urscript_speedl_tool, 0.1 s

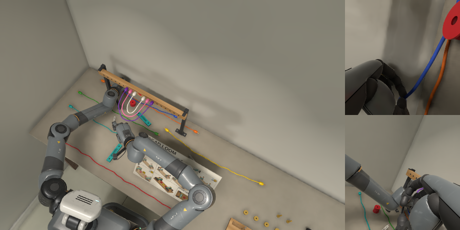R -197 1216 510, -39 86 32, -24 -43 87, 6, tips 17 31 108, 25 63 109, 6 44 75, -13 41 67. L -237 1419 928, -28 73 62, -72 27 -64, 0, tips 17 -35 108, 24 -50 109, 6 -44 71, -13 -41 63. Base. Camera 1465, 6 89 45, 100 -7 0

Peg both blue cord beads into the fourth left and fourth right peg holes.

speedl(in_tool([0.004, 0.003, 0.002, 0.01, 0.03, 0.07]), a=5) # right
rq_move(238) # right
set_thumb([0.000, 0.000, 0.000]) # right
set_index([0.000, 0.000, 0.000]) # right
set_middle([0.000, 0.000, 0.000]) # right
set_ring([0.000, 0.000, 0.000]) # right
speedl(in_tool([0.049, -0.031, -0.031, 0.09, 0.04, -0.04]), a=5) # left
rq_move(255) # left
set_thumb([0.000, 0.000, 0.000]) # left
set_index([0.000, 0.000, 0.000]) # left
set_middle([0.000, 0.000, 0.000]) # left
set_ring([0.000, 0.000, 0.000]) # left
set_base([0.000, 0.000, 0.00])
